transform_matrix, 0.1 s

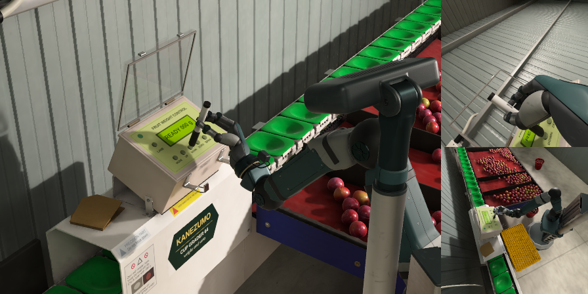R 580 350 223, 25 84 48, 91 -37 18, 11, tips 15 34 124, 22 60 125, 4 60 124. Camera -941 616 973, 87 -17 -47, -21 -98 -2
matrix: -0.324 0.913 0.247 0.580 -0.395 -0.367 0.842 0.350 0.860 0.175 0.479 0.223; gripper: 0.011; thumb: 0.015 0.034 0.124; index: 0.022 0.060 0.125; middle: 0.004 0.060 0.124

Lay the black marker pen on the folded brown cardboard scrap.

matrix: -0.308 0.908 0.283 0.573 -0.290 -0.373 0.881 0.356 0.906 0.189 0.378 0.230; gripper: 0.000; thumb: 0.016 0.050 0.119; index: 0.021 0.049 0.121; middle: 0.004 0.055 0.122
